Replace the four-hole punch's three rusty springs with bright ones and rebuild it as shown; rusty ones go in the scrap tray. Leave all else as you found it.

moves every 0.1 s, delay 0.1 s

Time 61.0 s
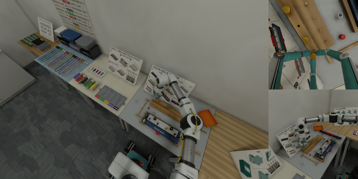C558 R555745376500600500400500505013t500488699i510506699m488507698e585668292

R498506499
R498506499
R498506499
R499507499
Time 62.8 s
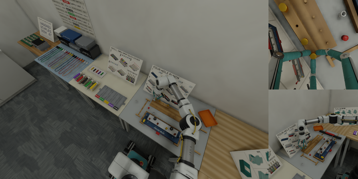C558 R555749376500600500400500505017t500486699i512507700m486508699e585671292

R489471475t500494500i507503500m495503500
R485471462t500495500
R481474452
R479479445t500498501
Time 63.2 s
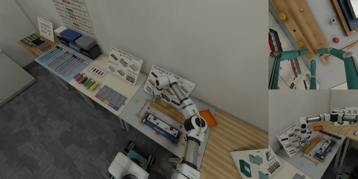C558 R553741369500600501400500505030t500479699i518511700m481511699e592667289

R478485441m500500501
R477491440
R476496439
R476502439
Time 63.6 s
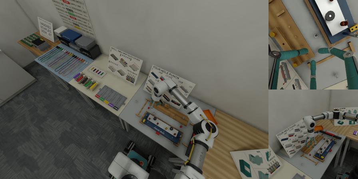C558 R546735351501600502400501505032t500477700i519511700m481511700e603666282

R477507441
R480515448
R483520457
R488523472
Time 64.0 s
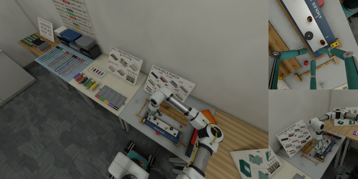C558 R538737331501600501400501505032t500477700i519511700m481511700e608669277

R493522485
R497515495
R498508498
hold
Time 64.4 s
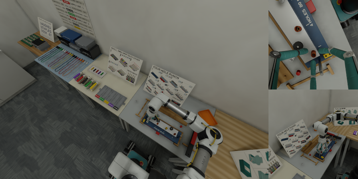C558 R536744324500600500400500505032t500477700i519511700m481511700e609673275

hold
hold
Rt500510500i491495500m509495500
hold
Rt500509500i492495500m508495500
